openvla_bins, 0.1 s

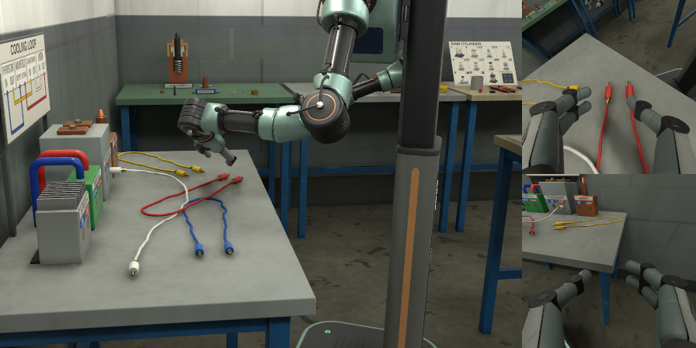R 45 -158 2085, -88 43 -21, -36 -31 88, 49, tips 0 -34 145, 12 32 147, -12 32 147. L -113 -49 1632, 18 37 91, 80 47 -36, 50, tips 0 34 145, 12 -33 147, -12 -33 147. Base. Camera 487, 1 -96 -27

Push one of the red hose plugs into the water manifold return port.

128 128 128 128 128 128 99 128 128 128 128 128 128 128 128 128 136 136 130 128 145 134 100 128 128 128 128 128 128 128 128 128 128 128 128
